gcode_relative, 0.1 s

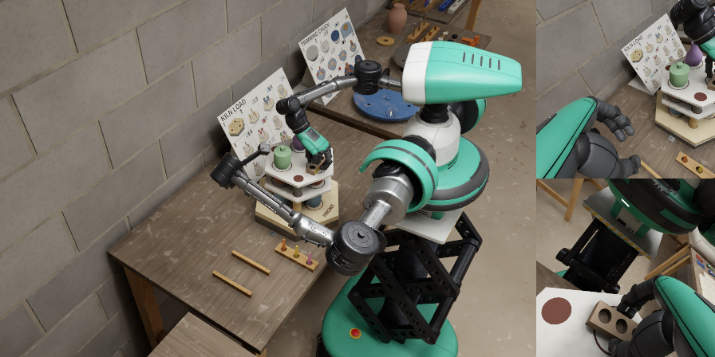R 340 83 251, -1 -2 -100, -100 -1 1, 34, tips 15 20 125, 24 69 126, 6 70 126, -10 43 56, -22 42 51. L 378 419 385, -18 -29 -94, -87 50 2, 25, tips 15 -27 125, 24 -67 125, 7 -67 125, -10 -40 66, -21 -40 59. Base. Camera -228 1168 1322, 42 -60 -68, -82 -57 -1

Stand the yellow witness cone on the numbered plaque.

T1 G91 G1 X0.1 Y0.1 Z0.3 A0.0 B0.0 C0.0 S50.5
T1 M100 (index) 0.0 1.0 -0.5
T1 M100 (middle) 0.0 1.0 -0.5
T1 M100 (ring) 0.0 -0.6 1.8
T1 M100 (little) 0.5 -0.6 1.7
